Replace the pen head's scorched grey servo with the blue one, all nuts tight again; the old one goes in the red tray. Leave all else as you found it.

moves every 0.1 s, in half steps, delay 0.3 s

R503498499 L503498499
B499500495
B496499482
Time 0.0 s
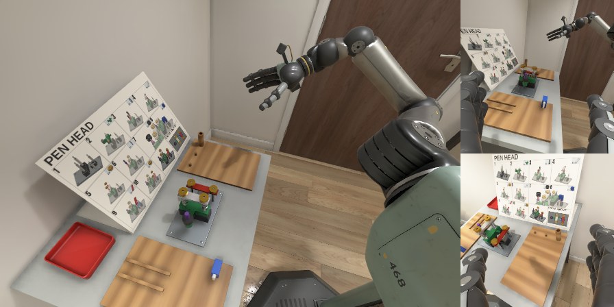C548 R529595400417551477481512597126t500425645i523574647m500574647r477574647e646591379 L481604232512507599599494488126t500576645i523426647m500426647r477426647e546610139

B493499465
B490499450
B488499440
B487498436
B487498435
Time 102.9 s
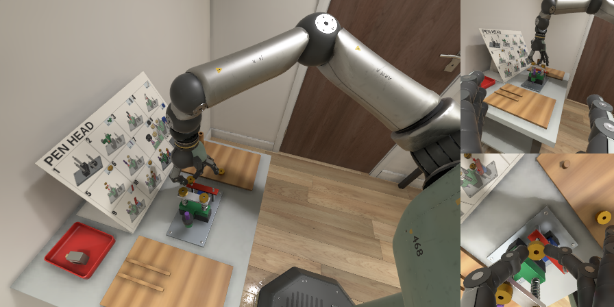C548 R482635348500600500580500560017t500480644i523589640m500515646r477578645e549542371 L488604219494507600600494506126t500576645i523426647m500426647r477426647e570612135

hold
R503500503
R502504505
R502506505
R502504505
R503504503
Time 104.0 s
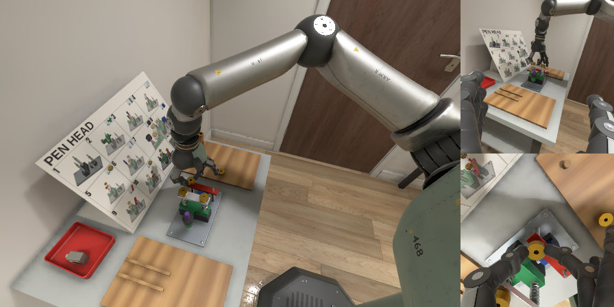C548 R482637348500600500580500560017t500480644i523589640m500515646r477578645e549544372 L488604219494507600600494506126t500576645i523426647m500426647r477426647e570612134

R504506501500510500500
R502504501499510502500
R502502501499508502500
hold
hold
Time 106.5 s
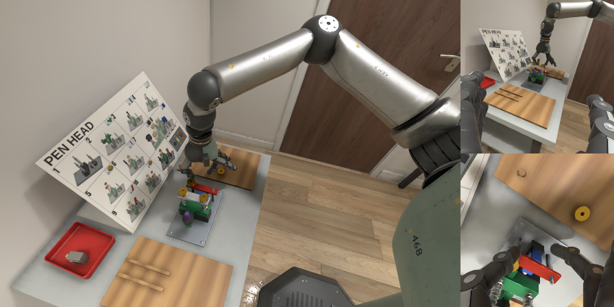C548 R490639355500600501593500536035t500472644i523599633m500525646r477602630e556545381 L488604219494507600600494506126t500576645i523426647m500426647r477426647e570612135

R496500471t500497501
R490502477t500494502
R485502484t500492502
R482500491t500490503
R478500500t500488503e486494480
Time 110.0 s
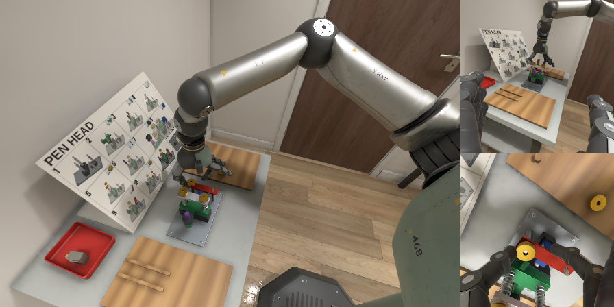C548 R485639349500600500593500538041t500465646i523599633m500525646r477603629e551546375 L488604219494507600600494506126t500576645i523426647m500426647r477426647e570612135

Rt500509499
R505498504t500509498
R506498513t500510498
R507500522t500510498
R509500527t500511498
R515500527500502500500t500512498
R520498520
R522498510t500511497
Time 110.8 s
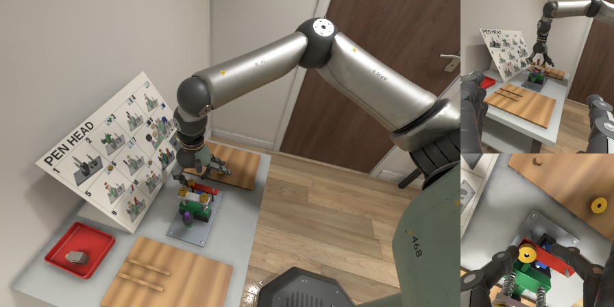C548 R484639351500600500593500538039t500468646i523599633m500525646r477603629e552546376 L488604218494507600600493506126t500576645i523426647m500426647r477426647e570612134

R521498501t500508498
R519500496
R516500491t500496501
R516500487
R513498483t500494502
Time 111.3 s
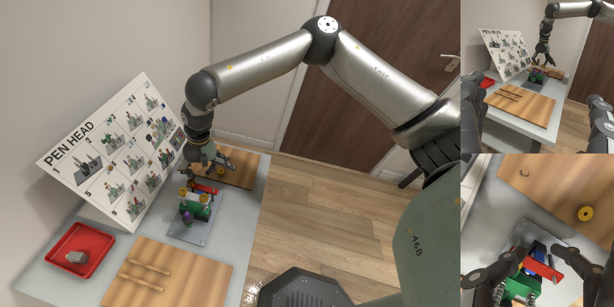C548 R489639355500600500593500537028t500479643i523599633m500525646r477603629e555546380 L488604219494507600600494506126t500576645i523426647m500426647r477426647e570612135

R509500478t500493502
R501500475t500493502
R497500473t500492502
R491500477t500491502
R487500484t500490502
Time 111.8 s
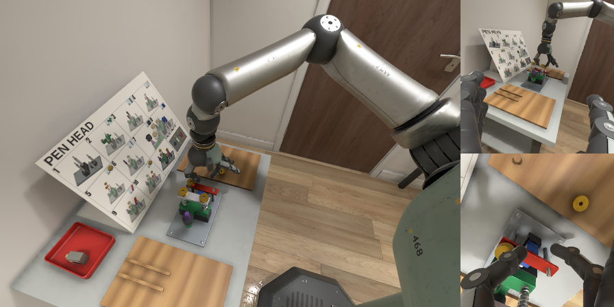C548 R492639351500600500593500537028t500478644i523599633m500525646r477603629e555546380 L488604219494507600600494506126t500576645i523426647m500426647r477426647e570612135

R482500491t500489502
R481500499
R483500506t500491502
R484500515
R488500521t500497501
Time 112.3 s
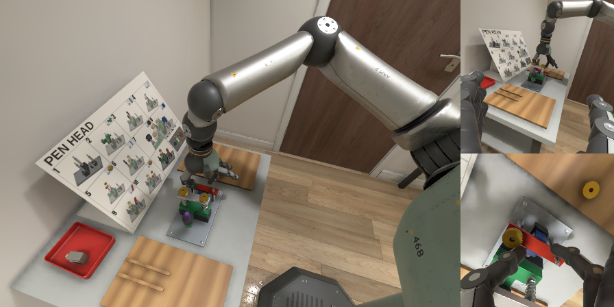C548 R489639346500600500593500537033t500474645i523599633m500525646r477603629e552546377 L488604218494507600600494506126t500576645i523426647m500426647r477426647e570612134

R493498525t500500501
R497498525t500503499
R501498526t500506499
R505498526t500508498e505494504
R510498523t500509498
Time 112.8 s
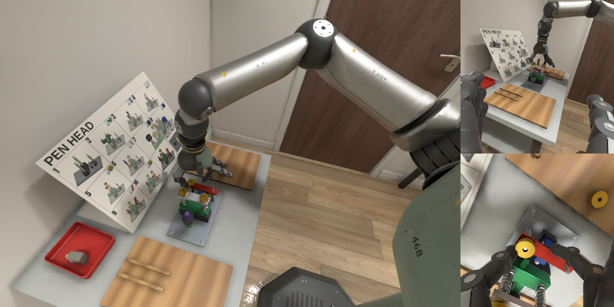C548 R485639349500600500593500537042t500465647i523599633m500525646r477603629e551546376 L488604219494507600600494506126t500576645i523426647m500426647r477426647e570612134

R516498519t500510498
R519500512t500511498
R520500503t500510498
R521498495t500509498
R519498488
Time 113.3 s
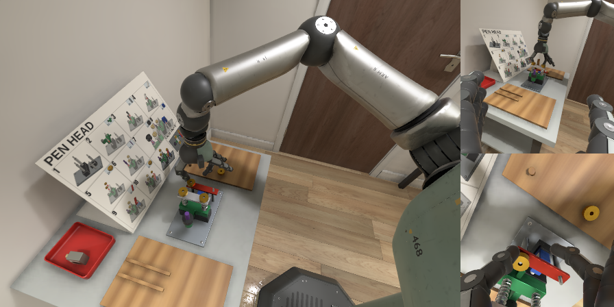C548 R487639355500600500593500537037t500470646i523599633m500525646r477603629e554545379 L488604219494507600600494506126t500576645i523426647m500426647r477426647e570612135

R515498484t500501500
R512500481t500498501
R508500479t500496501
R504500478t500495501
R498500476t500493502
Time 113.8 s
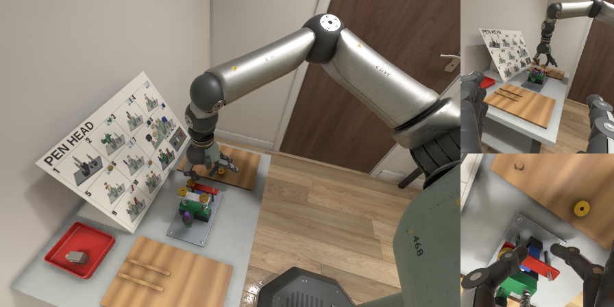C548 R491639353500600500593500537027t500480643i523599633m500525646r477603629e555545380 L488604219494507600600494506126t500576645i523426647m500426647r477426647e570612135

R493500480t500492502
R487500484t500491502
R485500490t500490502
R483500500t500489502
R482500508t500490502
